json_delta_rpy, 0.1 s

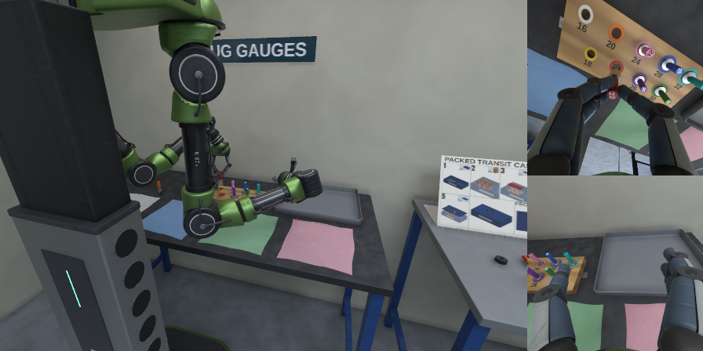R 457 -400 180, 93 7 -37, 8 -100 0, 126, tips 0 -75 146, 12 74 147, -12 74 147. L 540 -36 141, -3 5 -100, 38 -93 -5, 3, tips 0 11 145, 12 -9 146, -12 -10 146. Base. Camera -465 -545 577, 89 26 -38, 28 -96 1

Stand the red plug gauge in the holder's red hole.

{"left": {"position": {"x": -0.3, "y": 0.2, "z": -8.9}, "grip": 0.00}}
